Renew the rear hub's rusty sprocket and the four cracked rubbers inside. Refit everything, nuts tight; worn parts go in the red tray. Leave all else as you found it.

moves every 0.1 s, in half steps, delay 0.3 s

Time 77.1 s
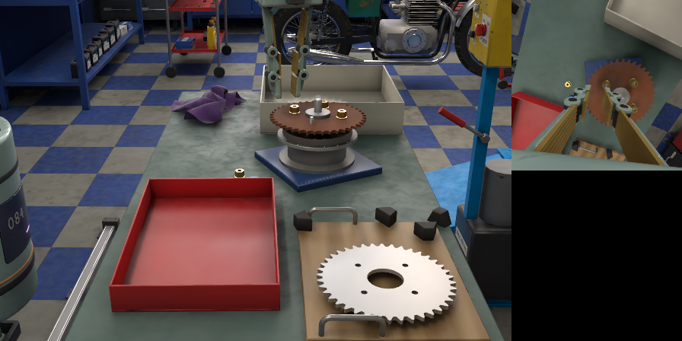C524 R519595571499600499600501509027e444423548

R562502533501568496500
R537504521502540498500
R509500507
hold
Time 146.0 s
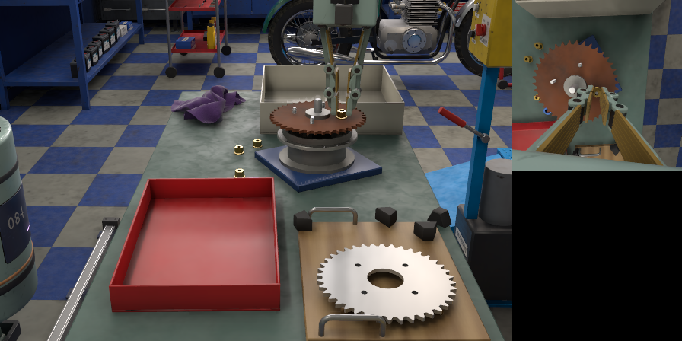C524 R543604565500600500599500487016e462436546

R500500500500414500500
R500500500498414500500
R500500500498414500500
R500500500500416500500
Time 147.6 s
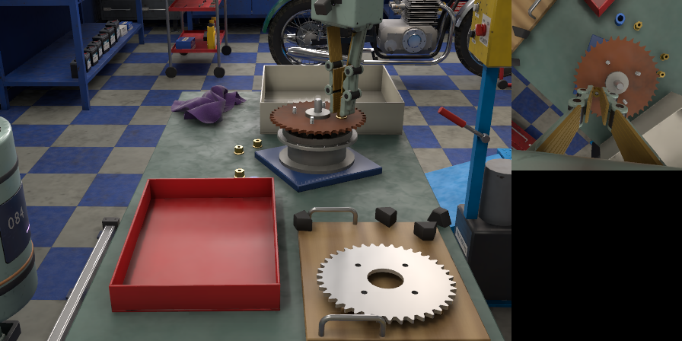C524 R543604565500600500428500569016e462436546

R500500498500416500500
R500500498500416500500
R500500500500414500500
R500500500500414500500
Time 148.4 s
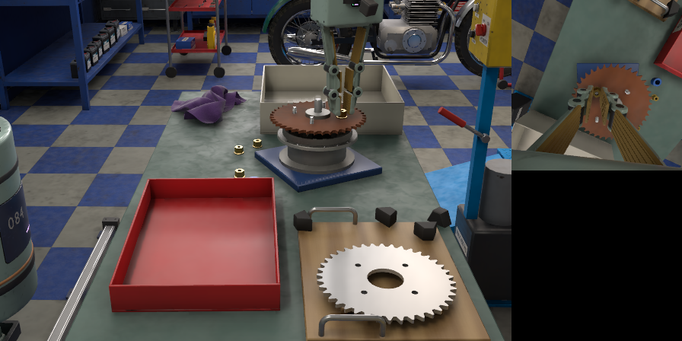C524 R543604565500600500407500462016e462436546

R500500500500414500500
R502500500500416500500
R502500500500416500500
R502500500500418500510
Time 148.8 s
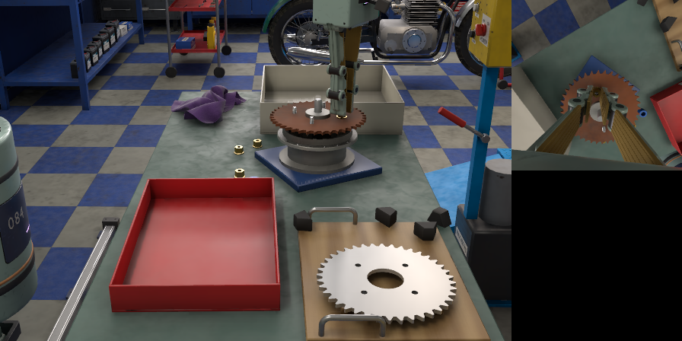C524 R543604565500600500452500412016e462436546

R500500500500444500509
hold
hold
R500500500500504500500
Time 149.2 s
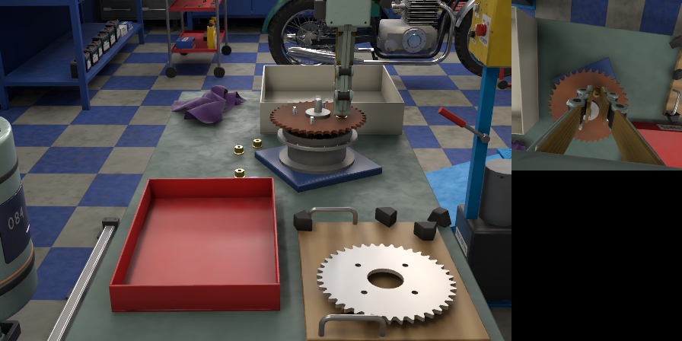C524 R543604565500600500503500400016e462436546

R500500500500532500500
R500500500500564500500
R500500500500582500500
R500500500500588500500
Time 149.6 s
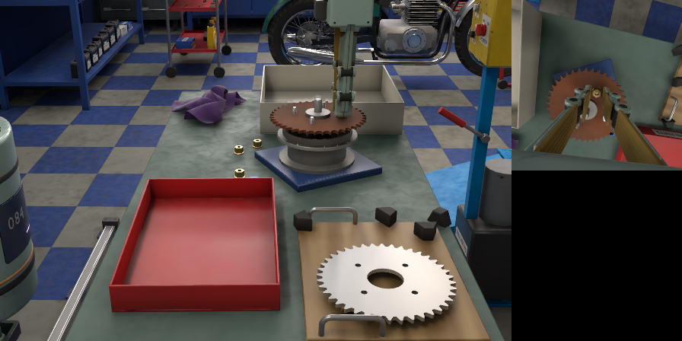C524 R543604565500600500497500400025e462436546

R500500500500588500500
R500500500500588500500
R500500500500586500500
R500500500500586500500
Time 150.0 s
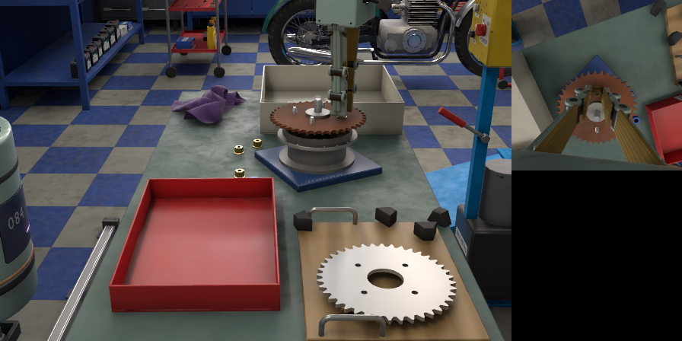C524 R543604565500600500440500420025e462436546

R500500500500586500500
R500500500500586500500
R500500500500586500500
R500500500500586500500
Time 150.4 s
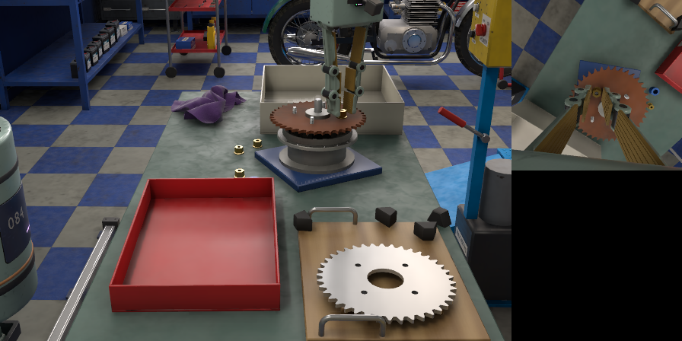C524 R543604565500600500405500469025e462436546

R500500500498586500500
R500500500498588500500
R500502500500588500500
R500500500500586500500
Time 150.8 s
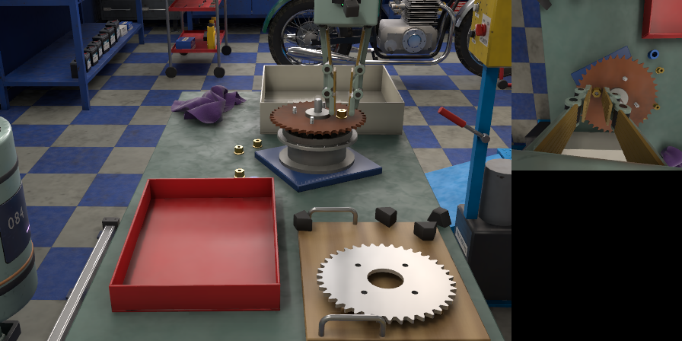C524 R543604565500600500405500530025e462435546

R500500500500586500500
R500500502500586500500
R500500500500586500500
R500500500500586500500
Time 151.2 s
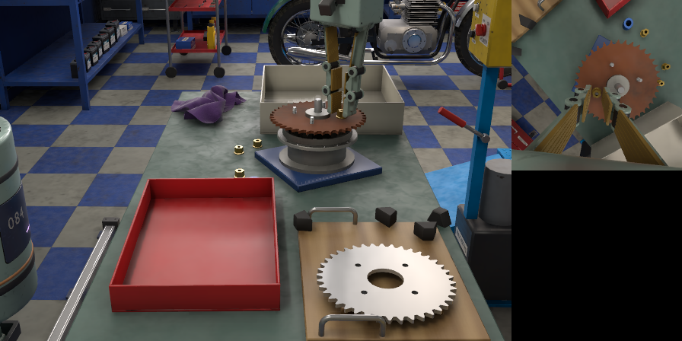C524 R543604565500600500440500580025e462436546

R500500500500586500500
R500500500500586500500
R500500500500586500500
R500500500500586500500
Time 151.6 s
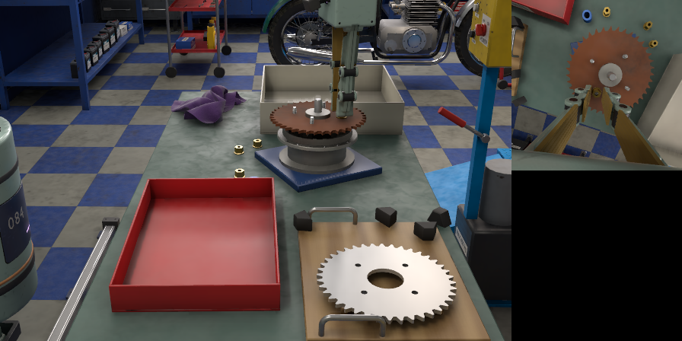C524 R543604565500600500498500600025e462436546

R500500500500588500500
R500502500500588500500
R500502500500582498484
R500500500500554498500
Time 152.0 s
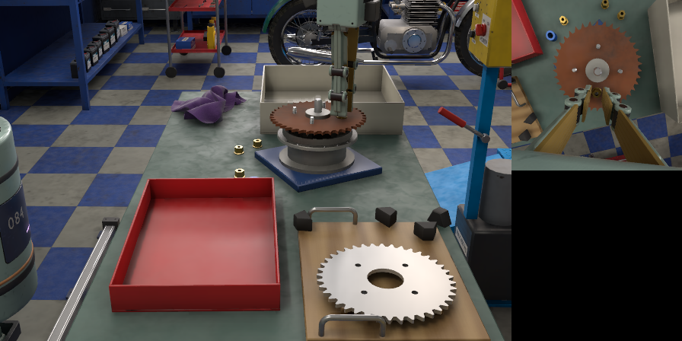C524 R543604565500600500556500583025e462436546

R500498500500522500500
hold
hold
hold
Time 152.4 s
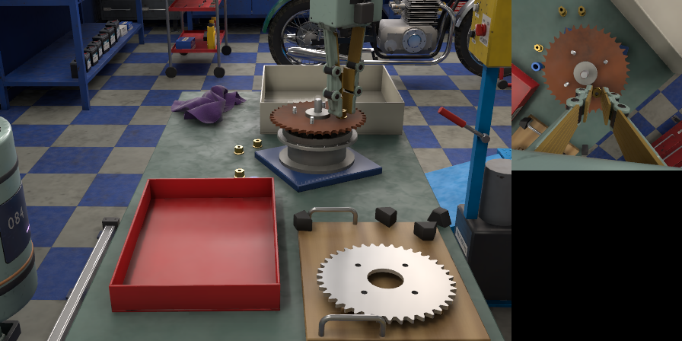C524 R543604565501600500584500554017e462436546

R500500500500496500493
R500500500500470500500
R500500500500436500500
R500500500500418500500
R500500500500414500500
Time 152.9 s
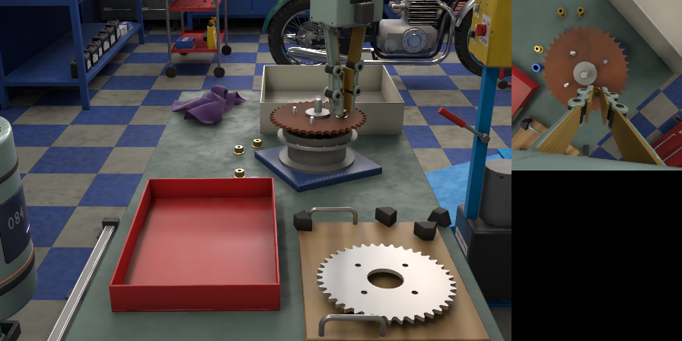C524 R543604565500600500583500556016e462436546

R500500500500414500500
R500500500500414500500
R500500500500412500500
R500500500500412500500
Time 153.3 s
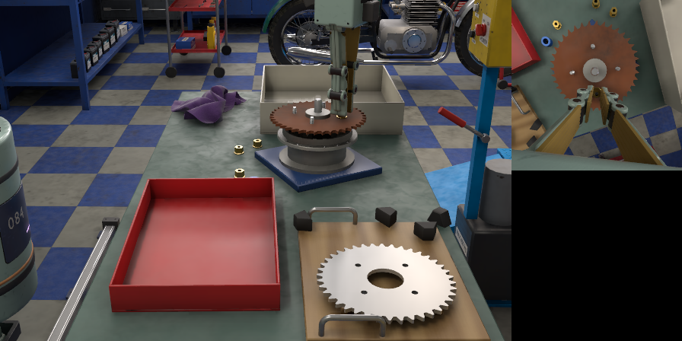C524 R543604565500600500539500592016e462436546

R500500500500414500500
R500500500500414500500
R500500500500414500500
R500500500500414500500
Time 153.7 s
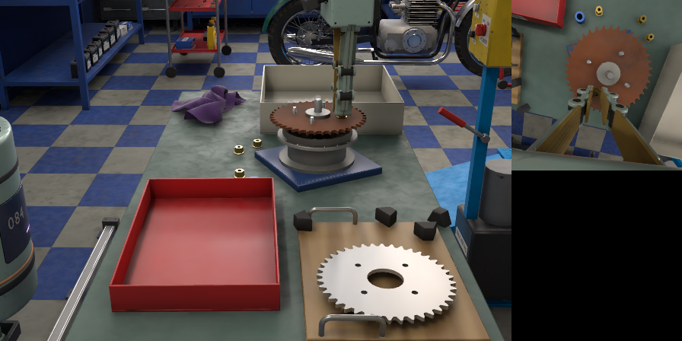C524 R543604565500600500478500597016e462436546

R500500500500412500500
R500500500500412500500
R500500500500414500500
R500500500500414500500
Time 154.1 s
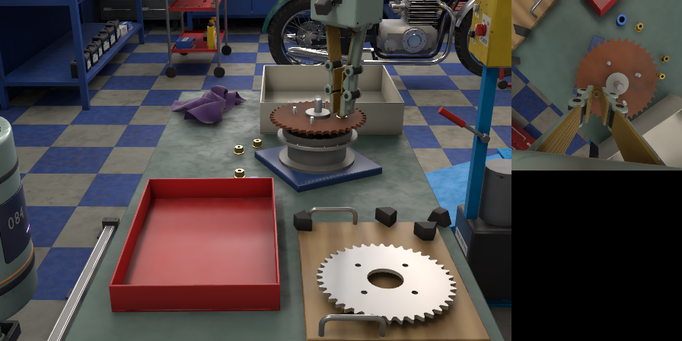C524 R543604565500600500425500567016e462435546

R500500500500414500500
R500500500500414500500
R500500500500414500500
R500500500500412500500
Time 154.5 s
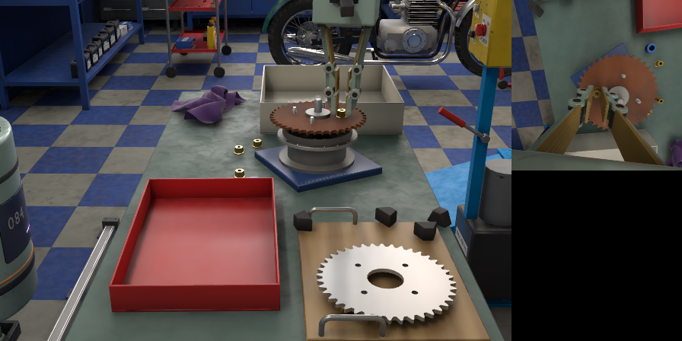C524 R543604565500600500401500511016e462435546

R500500500500412500500
R500500500500414500500
R500500500500414500500
R500500500500414500500
